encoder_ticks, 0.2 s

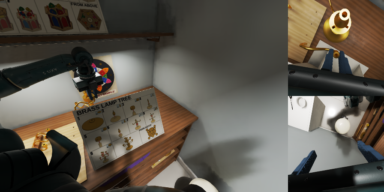R joints 157 70 -125 100 -64 115 -151, 349 -401 416, -1 0 -100, 0 100 0, 110. L joints 130 85 -117 113 -93 103 98, 371 455 261, 5 19 -98, 95 -31 -1, 15. Torso joints 410. Base. Head 25 35. Camera 109 36 555, 74 35 -57, 42 -91 0
3831,2848,626,3190,1319,3361,333,110,3523,3013,720,3329,991,3217,3158,15,410,0,0,2048,2332,2447

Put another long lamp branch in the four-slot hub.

3831,2848,626,3190,1318,3362,333,110,3524,3013,721,3329,992,3219,3157,0,410,0,1,2014,2331,2447
